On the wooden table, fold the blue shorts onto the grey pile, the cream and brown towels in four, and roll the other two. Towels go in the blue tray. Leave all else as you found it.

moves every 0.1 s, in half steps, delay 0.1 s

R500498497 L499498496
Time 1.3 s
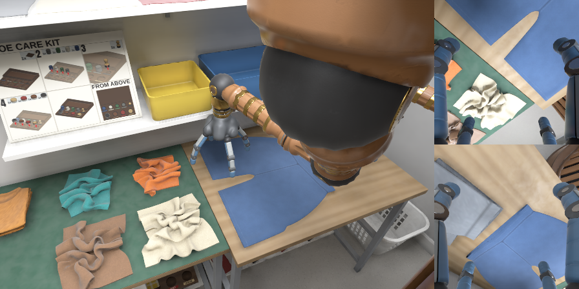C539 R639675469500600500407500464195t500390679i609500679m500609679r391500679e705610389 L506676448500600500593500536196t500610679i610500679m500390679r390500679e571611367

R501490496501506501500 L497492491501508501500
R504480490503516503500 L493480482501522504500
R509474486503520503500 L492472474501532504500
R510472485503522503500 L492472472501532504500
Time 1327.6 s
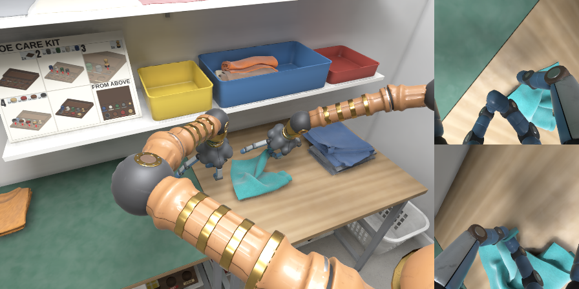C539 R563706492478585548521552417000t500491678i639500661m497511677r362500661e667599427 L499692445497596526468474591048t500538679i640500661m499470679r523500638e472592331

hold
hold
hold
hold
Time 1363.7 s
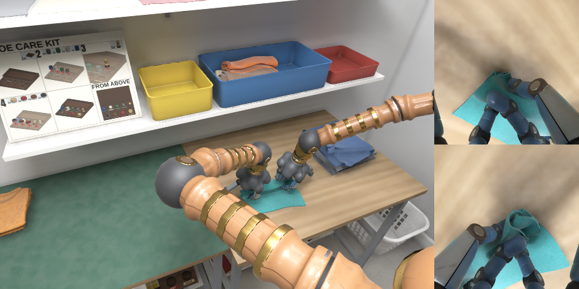C539 R573723457485596522532526409015t500485682i639500661m500519683r522500637e674603427 L537723444498596526468474591019t500519682i640500661m499481682r523500638e485609348

Lt500509499m501493500
L501500499t500509498m501493500
Lt500509498m501493500
Lt500508499m501493500
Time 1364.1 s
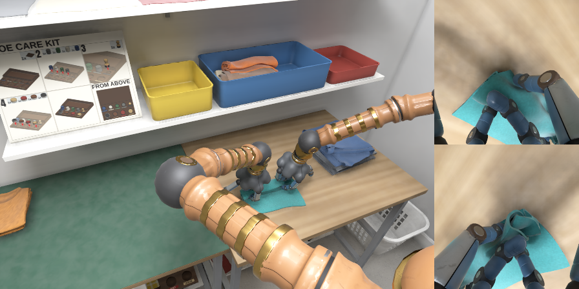C539 R573723457485596522532526409015t500485682i639500661m500519683r522500637e674603427 L536723444498596526468474591034t500530680i640500661m499476681r523500638e485609348

Lt500506499m500493500
Lm500493500
Lm500493500
Lm500495499
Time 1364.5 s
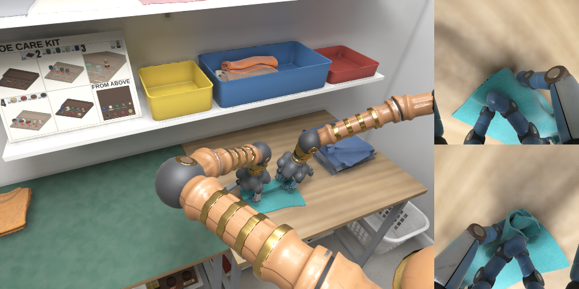C539 R573723457485596522532526409015t500485682i639500661m500519683r522500637e674603427 L536723444498596526468474591046t500537679i640500661m500472680r523500638e485609348

hold
hold
hold
Rt500491500m500507501
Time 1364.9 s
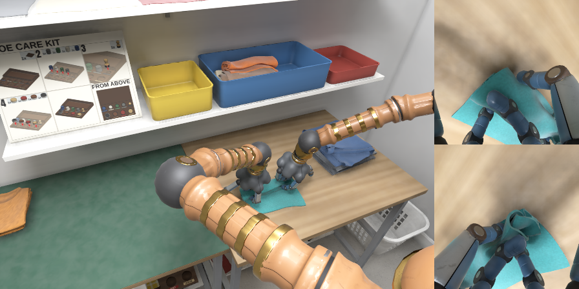C539 R573723457485596522532526409015t500485682i639500661m500519683r522500637e674603427 L536723444498596526468474591050t500538679i640500661m500468679r523500638e485609348

hold
Rt500491499
Rt500491498m501507500
Rt500491498m501507500
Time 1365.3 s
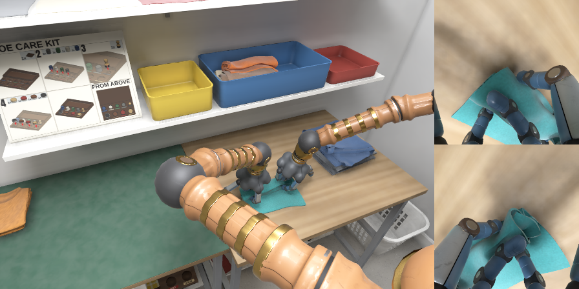C539 R574723457485596522532526409027t500475681i639500661m499521682r522500637e674603427 L537724444498596526468474591050t500538679i640500661m500468679r523500638e485609348

Rt500491498
Rt500493499m501507500
Rm501507500
Rm501507500
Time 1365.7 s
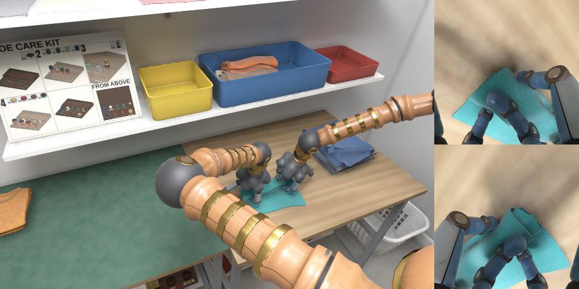C539 R574723457485596522532526409042t500464679i639500661m499526681r522500637e674603427 L537723444498596526468474591050t500538679i640500661m500468679r523500638e485609348

Rm501507499
Rm500503499
Rm500501499
hold
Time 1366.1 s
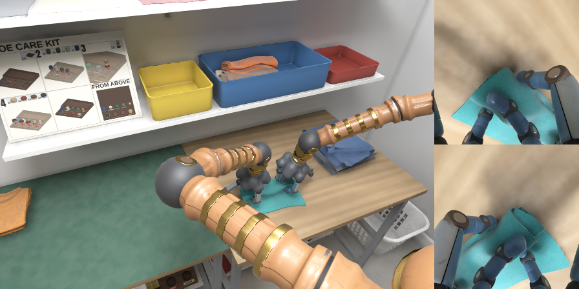C539 R574723457485596522532526409050t500463679i639500661m500532680r522500637e674603427 L537723444498596526468474591051t500538679i640500661m500468679r523500638e485609348

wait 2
R501486499 L501486499
R501472499497500500500 L501474499497500500500
R501468499496500499500 L500468497496500499500
R501470499494500497500 L499470499494500497500
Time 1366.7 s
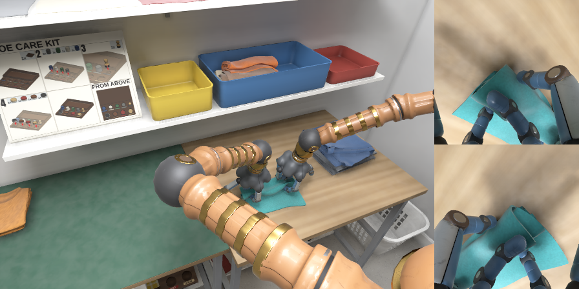C539 R574721457485597521532525409049t500463679i639500661m500532679r522500637e675602427 L537721444498597526468475591051t500538679i640500661m500468679r523500638e485607348

R500470500492500497500 L500470500492500497500
R500468503490500496500 L500468503489500497500e511486511
R500468503489500497500 L500468503489500497500
R497468503489500497500 L501468504489500497500
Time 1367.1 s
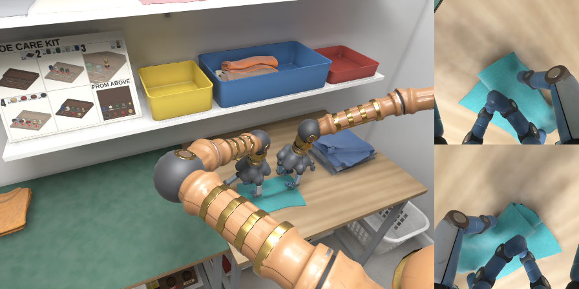C539 R574714457487598515533519407049t500463679i639500661m500532679r522500637e675599427 L536714444500598520467481593051t500538679i640500661m500468679r523500638e485604349

R500470503490500496500e483500500 L501470501487500496500
R499472501490500496500e484496498 L500470503490500496500
R500482500493500498500 L500480500494500497500
R501492499
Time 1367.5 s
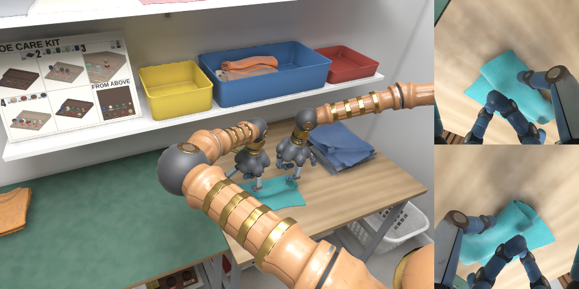C539 R573708458490599507533510406049t500463679i639500661m500532679r522500637e674597427 L536708445503599512467490594051t500538679i640500661m500468679r523500638e486602350

hold
L501500499
Lt500510500m500507501
hold
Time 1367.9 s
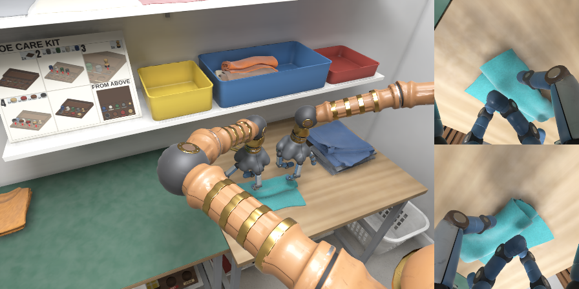C539 R573707458490599506533509406049t500463679i639500661m500532679r522500637e674597427 L536707445504599511467491594051t500538679i640500661m500468679r523500638e487602351

Lm500507500
Lm500508499
R501498499 Lm500507499
hold
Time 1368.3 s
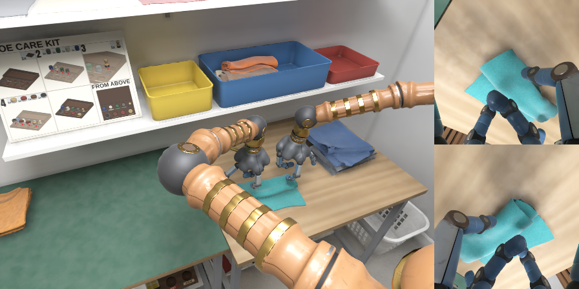C539 R573707458490599506533509406049t500463679i639500661m500532679r522500637e674597427 L536707445504599511467491594053t500547679i640500661m500475679r523500638e487602351

hold
hold
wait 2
Rt500490500m500493501
hold
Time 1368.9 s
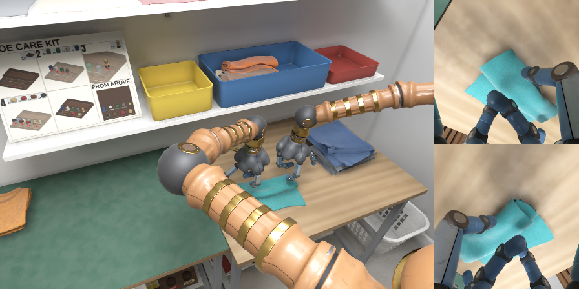C539 R573707458490599506533509406049t500463679i639500661m500532679r522500637e674597427 L536707445504599511467491594048t500547679i640500661m500480679r523500638e487602351

Rm500493500
Rm500492498
hold
hold
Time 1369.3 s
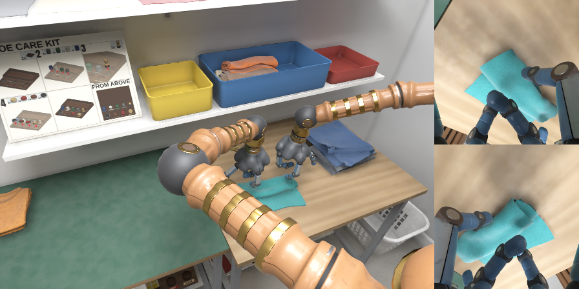C539 R573707458490599506533509406052t500453679i639500661m500524680r522500637e674597427 L536707445504599511467491594048t500547679i640500661m500480679r523500638e487602351

Rm500498500
hold
hold
R501508501490500496500 L498508507490500498500
R499518504480500491500 L497518517482500496500
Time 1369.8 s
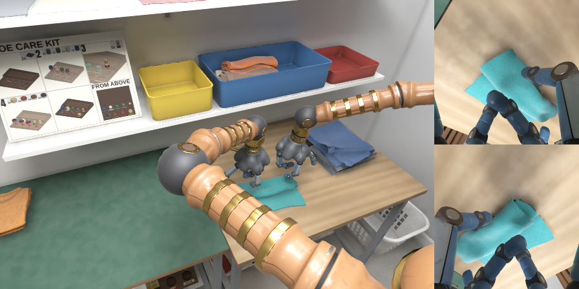C539 R573707458490599506533509406048t500453679i639500661m500520679r522500637e674597427 L536707445504599511467491594048t500547679i640500661m500480679r523500638e487602351

R497524506477500491500 L497524523479500493500
R499524504479500493500 L497522523479500493500
R499522501477500494500 L497520520479500493500e564540549
R499518501479500493500 L498518516482500493500e566536547
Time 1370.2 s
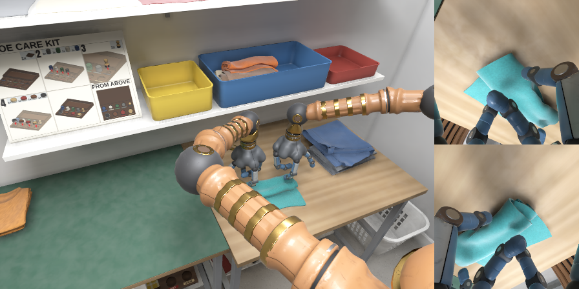C539 R573712459496599490533492406047t500453679i639500661m500520679r522500637e666606426 L535712450509599495467508594048t500548679i640500661m500481679r523500638e495610358

R500510500487500496500 L500510508490500498500
hold
L500496497501500501500
R501498496
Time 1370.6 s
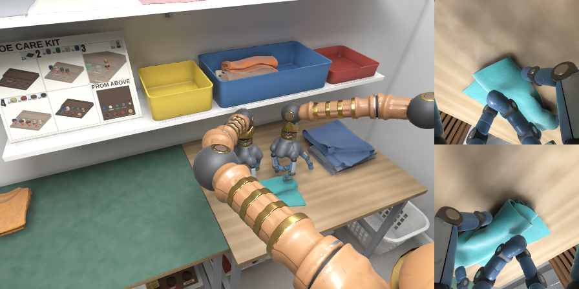C539 R573715459499598479533480408047t500453679i639500661m500520679r522500637e661612425 L535715452512598485468518593048t500548679i640500661m500481679r523500638e503613364

hold
hold
hold
R500500497
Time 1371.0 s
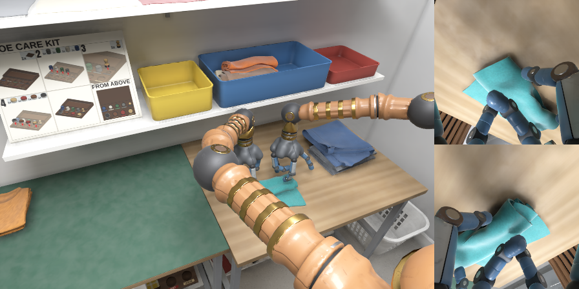C539 R573715459499598480533481407047t500453679i639500661m500520679r522500637e661612425 L535715452512598486467517593048t500548679i640500661m500481679r523500638e503613364

hold
hold
hold
R501508499 L503510497
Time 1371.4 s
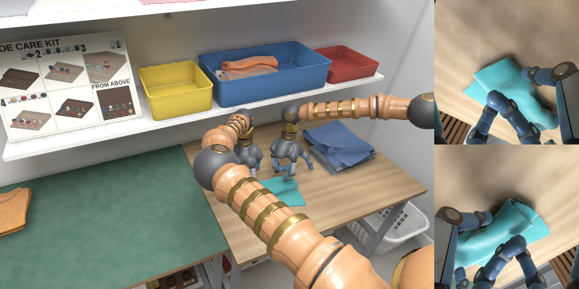C539 R573715459499598480533481407047t500453679i639500661m500520679r522500637e660612425 L535715452512598486467517593048t500548679i640500661m500481679r523500638e503613364

R501520499e479516495 L503520497
R501526499 L501524499
R501524499 L500524497
R500522497 L501524496
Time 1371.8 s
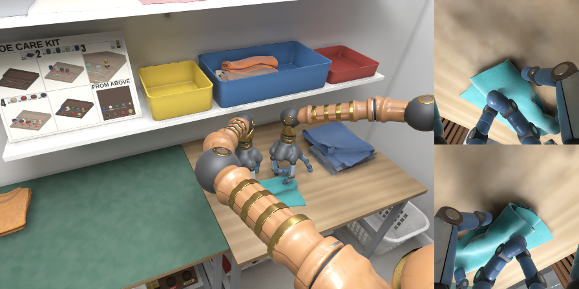C539 R573720459500598479533481408047t500453679i639500661m500520679r522500637e659613425 L535719452512598486467517593048t500548679i640500661m500481679r523500638e504616364

R500520497 L501520499
R501512496 L501512499
hold
hold
